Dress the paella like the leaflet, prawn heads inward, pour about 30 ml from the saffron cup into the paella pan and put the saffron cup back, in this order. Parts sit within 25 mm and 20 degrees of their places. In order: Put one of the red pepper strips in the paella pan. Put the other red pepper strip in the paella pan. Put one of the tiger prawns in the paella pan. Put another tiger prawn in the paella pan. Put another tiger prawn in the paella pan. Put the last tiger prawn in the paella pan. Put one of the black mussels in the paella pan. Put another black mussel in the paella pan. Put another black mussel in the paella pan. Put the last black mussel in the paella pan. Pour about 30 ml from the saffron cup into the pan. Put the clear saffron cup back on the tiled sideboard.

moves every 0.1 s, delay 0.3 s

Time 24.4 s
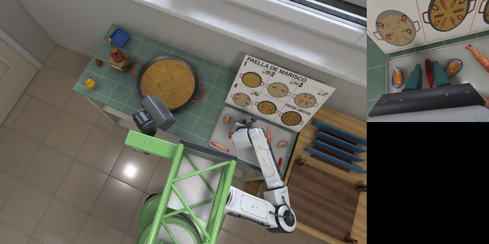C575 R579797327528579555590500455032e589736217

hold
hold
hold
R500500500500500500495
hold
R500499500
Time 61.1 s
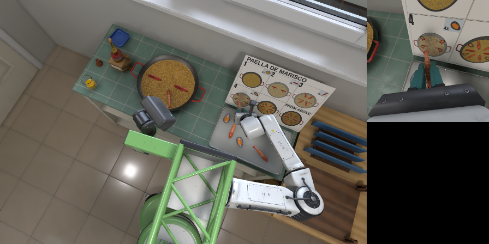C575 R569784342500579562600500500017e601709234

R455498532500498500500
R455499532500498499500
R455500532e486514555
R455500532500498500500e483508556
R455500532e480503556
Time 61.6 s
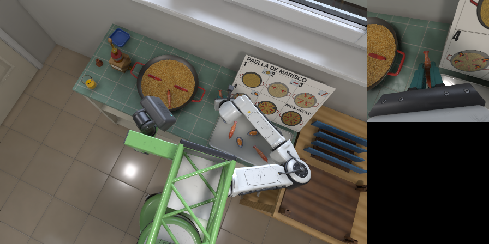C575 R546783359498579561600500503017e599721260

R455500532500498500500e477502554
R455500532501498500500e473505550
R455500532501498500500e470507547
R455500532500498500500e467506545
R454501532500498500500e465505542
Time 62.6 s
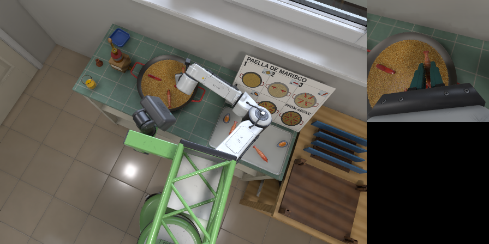C575 R498784392495579561600500509017e571728313

R470518521
R483522512
R493519506
R498515502500499500520
R500509500
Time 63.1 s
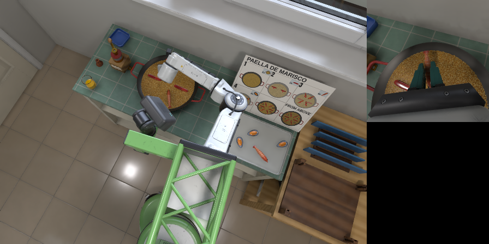C575 R477789407494579561599500510017e550730327

R501505500
R501502500
hold
hold
hold
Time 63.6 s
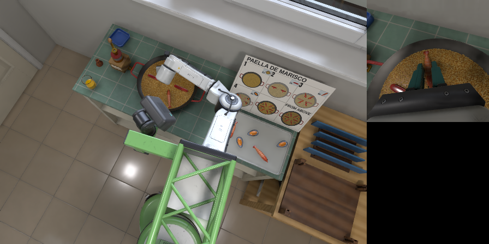C575 R475796408493579561599500511026e546733327

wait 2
R500491499
R502482497
R511473490500502500500
R521470481500504500500
R532476471500508500500
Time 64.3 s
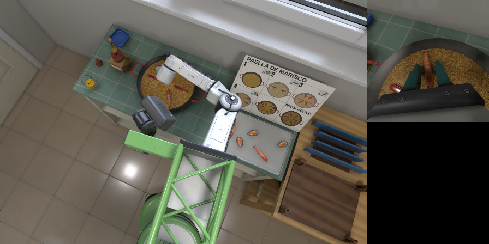C575 R475796408493579561599500511037e547733327

R539485465500513500500
R540493464499517500500
R538496467499519500500
R534498470499520500500
R531498472500521500500e511503489
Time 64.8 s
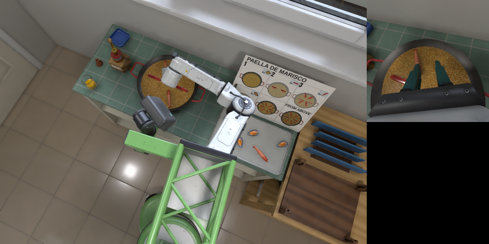C575 R485784399498579562600500503037e560729321

R529499473500521500500
R529499474499521500500e509495494
R529499473499521500500e510484498
R530499473499521499500e509475502
R529499473499520499500e508475502
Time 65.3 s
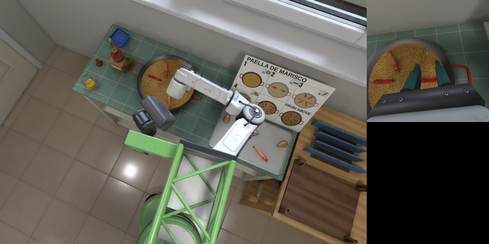C575 R505782382520579558594501466037e569731314

R529499473499520500500e507475501
R529499473499521500500e508475500
R529499472499521500500e507473500
R528499472500520500500e506474499
R528499472500520500500e507476497
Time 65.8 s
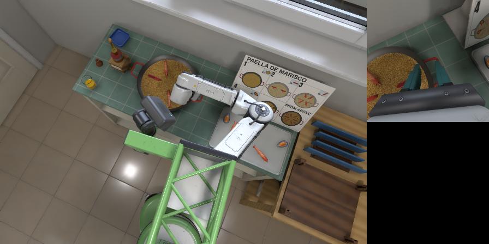C575 R520781368539579546576501435037e574720313

R528499472499521500500e507474497
R528499472499521500500e507477495
R527500473499520500500e509482492
R526500472499520501500e508483490
R527500472500520500500e513491485
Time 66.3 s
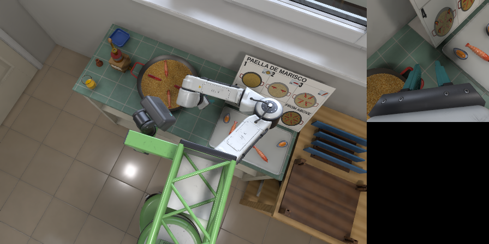C575 R535781354553580529547501412037e578707312

R527500472500520500500e515500480
R526501471499520500500e517505477
R526500472499520500500e517502476
R526501472500520500500
R525501472500520500500e515496476
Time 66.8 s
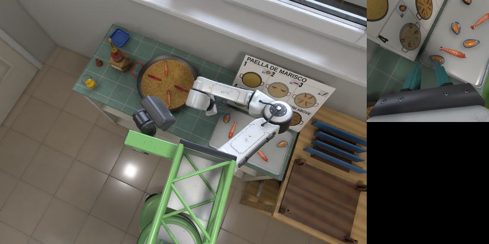C575 R548781341559580510516501401037e584701305

R525501472500520500500e512489479
R525501473500520500500e513492476
R525502472500520501500e514497471
R525503472500520501500e514500468
R525503472500520500500e513502467
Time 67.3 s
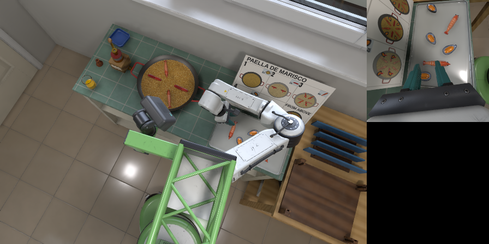C575 R563782325558580486477501403037e592700292

R525504472500520500500
R528505469500520500500
R532506465500519500500
R535509463500517500500
R535510463500513500500
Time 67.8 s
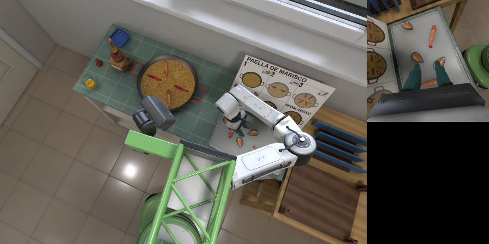C575 R576783311549581467443501418037e598700276

R530510469500508500500
R523508477500504500500
R514505487
R507502494
hold
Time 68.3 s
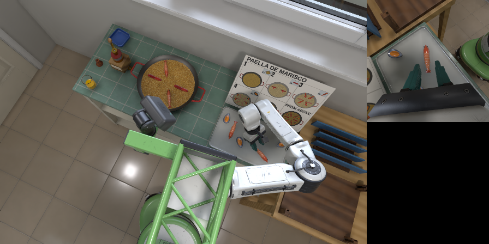C575 R593788293538581455424500436037e602700254

hold
R500500500
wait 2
R502503497
R504507494
R508514490500502500500
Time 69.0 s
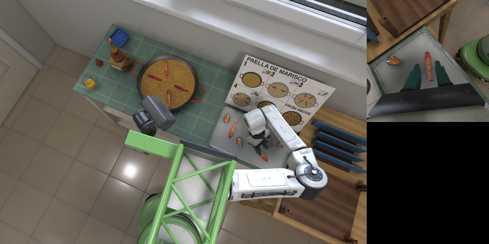C575 R597790289538581455423500436037e602699250

R510520488
R508521490500502500500
R505518493500501500477
R503513497
R501509498
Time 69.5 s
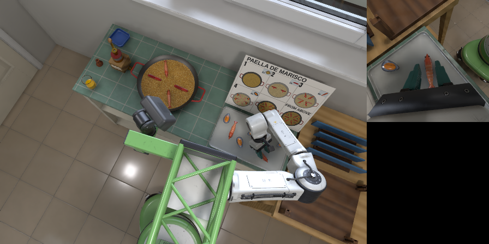C575 R601795286537581454422500438037e602702248

hold
R500501500
hold
R500500500500500500493
hold
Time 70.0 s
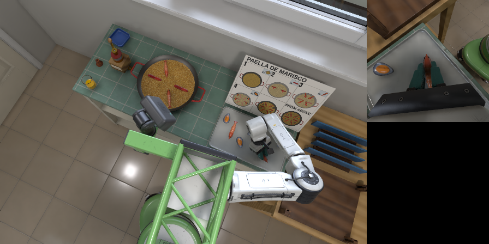C575 R602802284536581454421500439018e602706247

hold
R500500500500500500505
R500499500
R500496500
R500491500
R500482500
R500475500
R500474500
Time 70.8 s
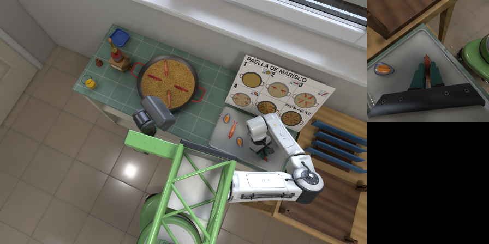C575 R602801284536581454421500439017e602706247

R500478500
R500487500
hold
hold
hold
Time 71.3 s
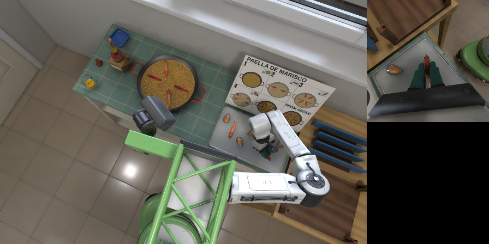C575 R602789284536581454421500438017e602698245

R493498504
R484496509500499500500
R472494517500497500500
R463493523500496500500
R456493528500493500500
R454494530500489501500
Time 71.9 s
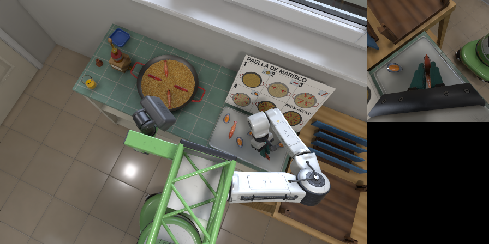C575 R599788286536581454421500438017e602697247

R453494532500485500500
R453495532500483500500
R453496532500482500500
R453497532500481500500
R452498533500480500500
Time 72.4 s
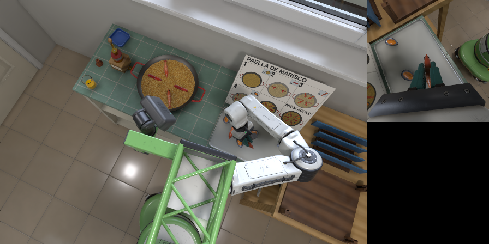C575 R577785300543581461433500426017e601701267

R452498533500480501500e470501558
R453498533500481500500e465496558
R453498533500481500500e463498553
R452499532500481500500e459493551
R451500532500481501500e454489548
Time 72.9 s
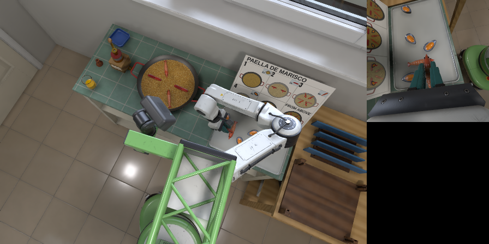C575 R552784317554581478462500408017e589704297

R451499533500480501500e452491542
R451500534500480500500
R451500533501481500500
R451500533501481500500
R451501533500481501500
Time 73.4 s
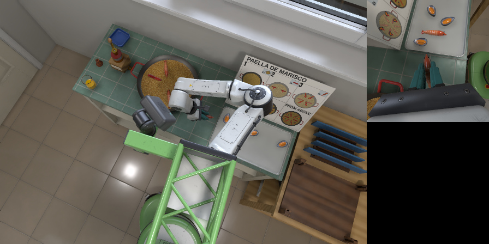C575 R526783334559581497496499400017e566701323

R450501533500480501500
R450501532501480500500
R450501532501481500500
R450501532500483500500
R450503532500486501500
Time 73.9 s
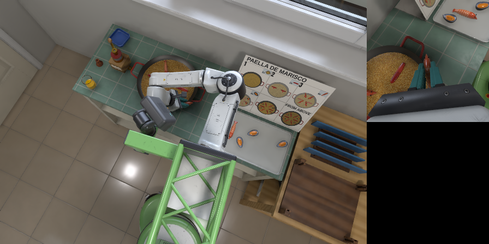C575 R500784351556581517530499405017e542701336

R451506532501489501500
R454510530501492501500
R465518522
R477523513500498500500
R490521507
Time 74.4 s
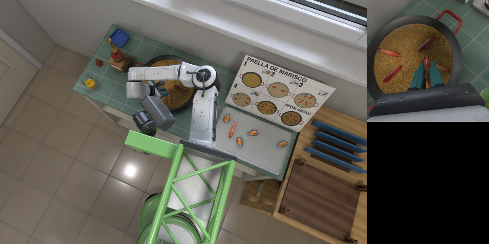C575 R476785366550581531554500416017e520703342

R497516503501500500520
R500511500
R500506499500500501500
R501502500
R501501500
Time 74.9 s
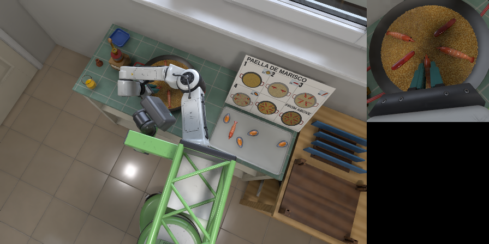C575 R463794374548581535559500419017e507710342

hold
hold
hold
hold
hold
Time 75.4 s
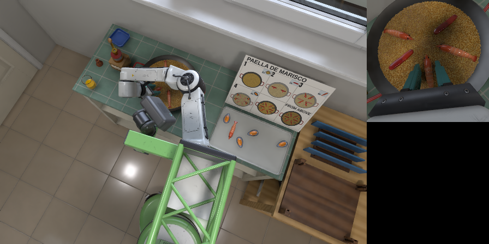C575 R463797374547581535559500419037e508711342

R500491500
R503483498
R512473493
R522470485500499500500
R534475478500497500500
R543485473499495500500
R548493471499494500500
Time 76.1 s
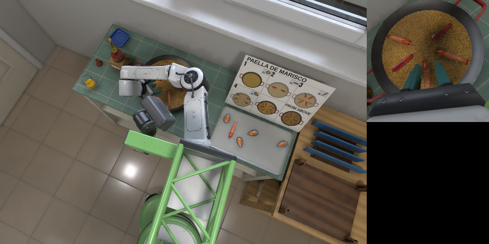C575 R465791373547581535559500419037e511707342

R548497470499492500500
R548499470500492500500
R548500470500492500500
R548500470499491500500e543482480
R548501469499491500500
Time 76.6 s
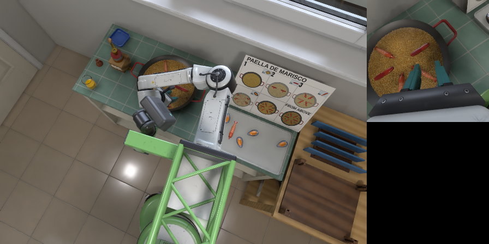C575 R489783358542582540568501427037e534697339

R547501469499492500500
R547503470499492500500
R547503470499491500500e541482466
R548503470499491500500e539478462
R548503470499492500500e544485452
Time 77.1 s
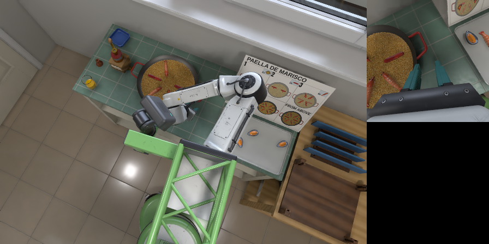C575 R514784343535582545579501438037e558689328

R546504471499492500500e552497438
R537504475500493500500e546504438
R528503481500495500500e535503445
R523504485500496500500e533514438
R525504484500496501500e535526415
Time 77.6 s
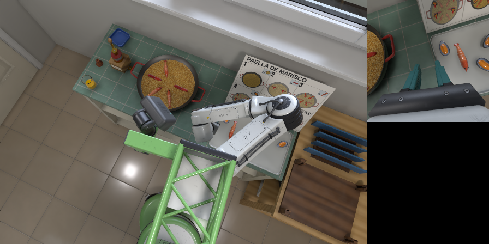C575 R539786328528583549587500451037e582682304

R532505479500496501500e528523402
R539505476500497500500e516508404
R534505479500498500500e505502425
R525504484500499500500e500500447
R514503491e499503466
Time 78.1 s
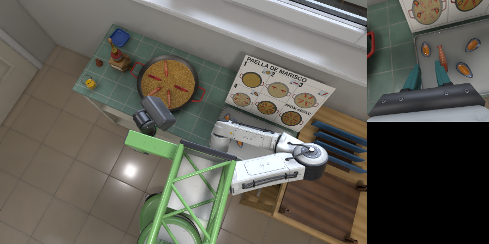C575 R553788318523583551591500458037e600690266

R507501496e499505480
hold
hold
hold
R501503503e501505499
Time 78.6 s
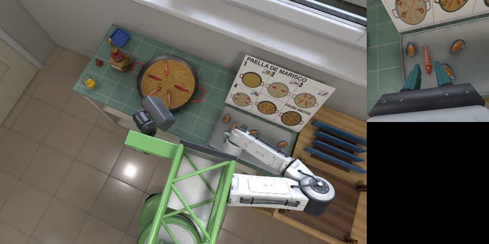C575 R563790312523583551591500459037e602691240

R502508507e501515497
R505515513e501529494
R506520516e499539491
R505521513e497540489
R503518509500500500477e496534489
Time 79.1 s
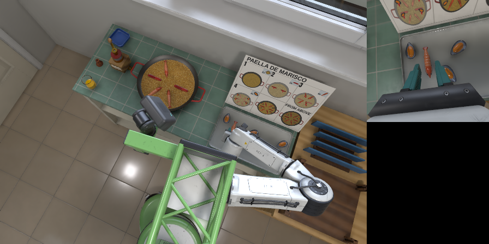C575 R563791314523583551591500459037e602694239

R502513505
R501509502
hold
hold
hold
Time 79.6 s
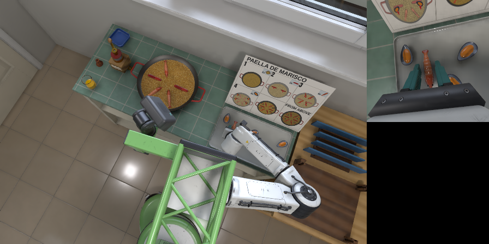C575 R566801320523583551591500459034e600711235

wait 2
R500500500500500500494
hold
R500499500
R500496500
R500491500
R500482499
R499475499
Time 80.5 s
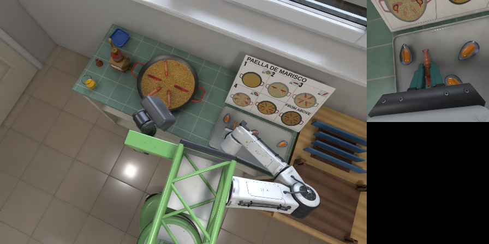C575 R566802320523583551591500459017e600712235

R500474500e501479500
R500479500e501481501
R500488500e501487502
R500495500
hold
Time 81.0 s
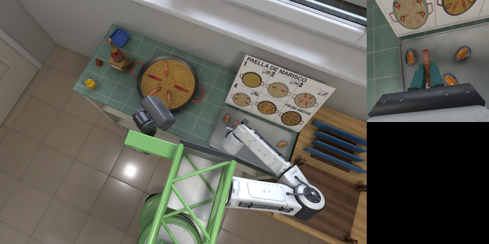C575 R565792320523583551591500459016e601705234

hold
hold
R495499505
R489497512
R481494522500501500500
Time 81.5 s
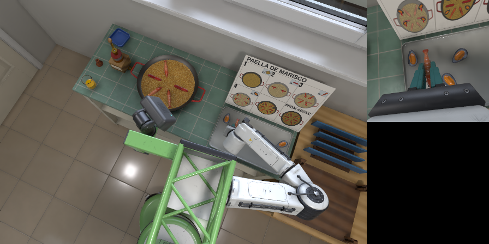C575 R566789320523583551591500459016e601701235

R474492530500503500500
R469492536501505499500e499524560
R466492539501507499500
R465493541500509500500
R465495541500510500500
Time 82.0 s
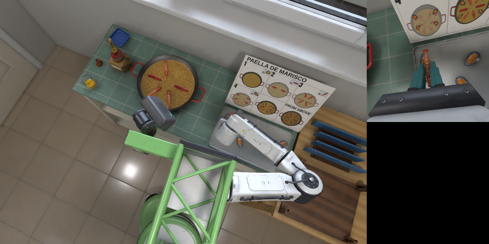C575 R558787328523583550590500457016e602707246

R465496540500509500500
R465496540500509500500e471517564
R465497540500509500500e467513561
R465499540501509499500e463502561
R465500540501510500500e460492559
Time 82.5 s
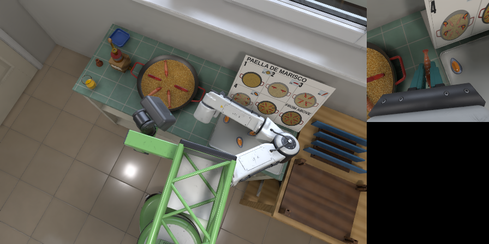C575 R538784351532583546582500443016e594721282

R465500541500510500500e459483556
R465501541500509500500e456489549
R465501541501509500500
R465503540501509500500e453497536
R465504539500508500500e452492533
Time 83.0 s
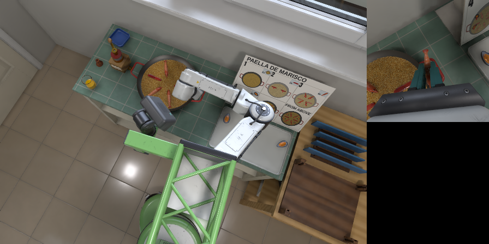C575 R520784372540583539571500429016e574721313

R466508539500506500500e451496528
R468512537501504500500
R477518527
R487522515
R495520506
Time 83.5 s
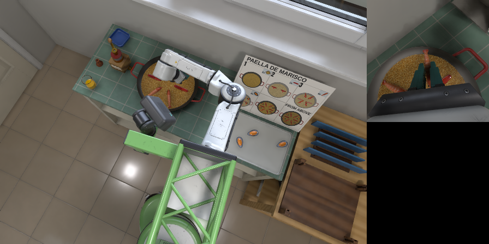C575 R501787392545583533560499420016e548719332

R498514502500500501521
R500509500
R501506500
hold
hold
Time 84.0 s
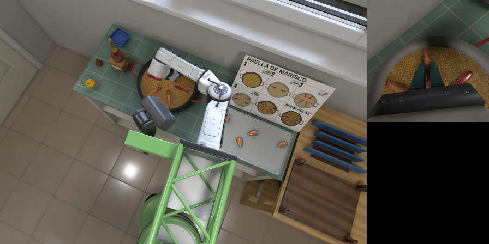C575 R496796398545583533559500419016e536724335

hold
hold
hold
hold
hold
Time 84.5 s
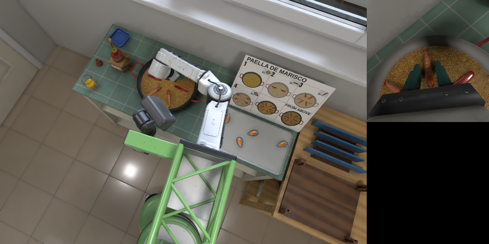C575 R496797398545583533559500419037e536724335

R500492500
R502484498500500500516
R508474492
R517471484
R528474474501502499500
R535484466500504499500
R539491463500505499500
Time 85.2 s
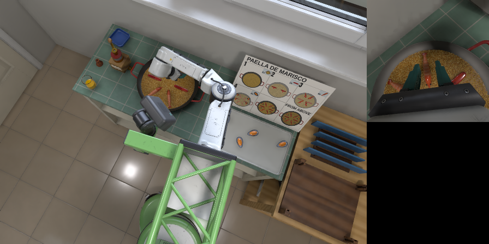C575 R498789396545583533559500419043e539721335

R541494462500506499500e538485480
R542496461501507498500e535482480
R541496461501507498500e533480479
R541498461500507498500e531479478
R541498461500507498500e531481475
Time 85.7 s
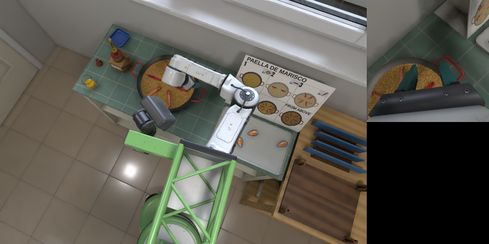C575 R517782379548582531553501415053e559715326

R541499461500508499500e531491470
R541499461500508499500
R541499462500507498500
R541500462500507498500
R541502461500507498500
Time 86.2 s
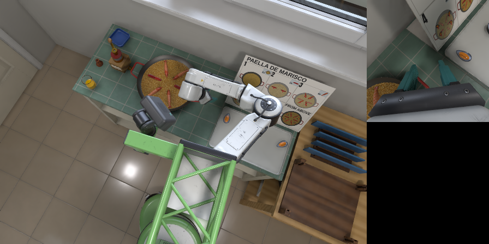C575 R539781359554580526542501409053e576706313

R541503461500507498500
R540504462500507498500
R540505462500507499500
R540507462500507499500
R539508462500506499500e515490456
